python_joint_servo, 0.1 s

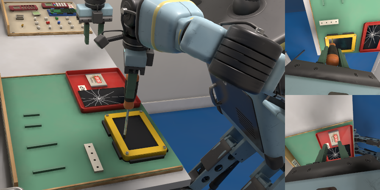R joints 116 74 -74 118 -83 104 -45, 417 -374 162, -2 -1 -100, -100 -1 2, 34. L joints 146 19 -100 105 115 -83 64, 432 35 211, 0 0 -100, -30 -96 0, 29. Torso joints 386. Base. Camera 758 813 708, -36 -78 -52, -93 35 13
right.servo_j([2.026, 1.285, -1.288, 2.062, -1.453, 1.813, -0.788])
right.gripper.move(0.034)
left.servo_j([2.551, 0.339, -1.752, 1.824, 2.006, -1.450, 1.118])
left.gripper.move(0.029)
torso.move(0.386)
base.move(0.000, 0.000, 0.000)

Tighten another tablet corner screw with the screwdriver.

right.servo_j([2.025, 1.285, -1.289, 2.062, -1.454, 1.812, -0.788])
left.servo_j([2.606, 0.366, -1.823, 1.854, 2.039, -1.400, 1.572])
left.gripper.move(0.000)
